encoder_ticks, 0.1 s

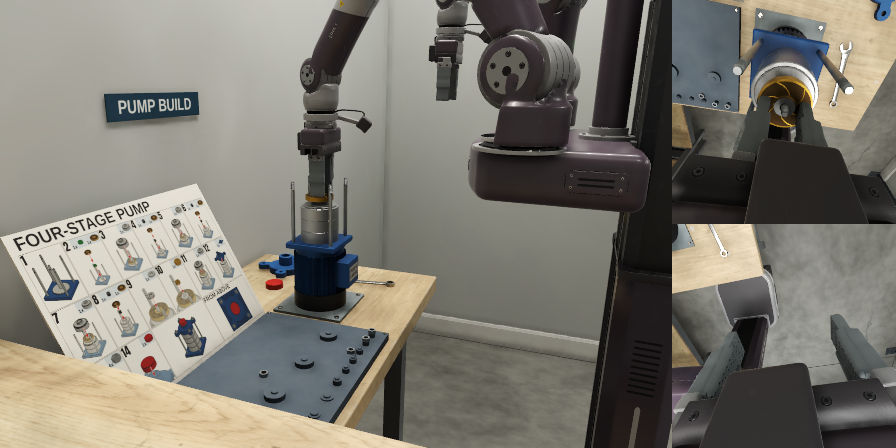R joints 25 -3 -2 133 0 52 -29, 287 -295 1155, 1 0 -100, 6 -100 0, 94. L joints -19 26 32 85 0 37 22, 450 52 974, -1 0 -100, 5 -100 0, 30. Torso joints 775. Base. Camera -24 996 1180, 41 -88 -26, -91 -42 0
2336,2014,2023,3561,2052,2636,1720,94,1829,2347,2412,3016,2050,2467,2297,30,775,0,0,2048

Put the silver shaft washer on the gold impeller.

2336,2014,2023,3561,2052,2635,1720,94,1829,2346,2412,3016,2050,2469,2298,30,775,0,0,2048
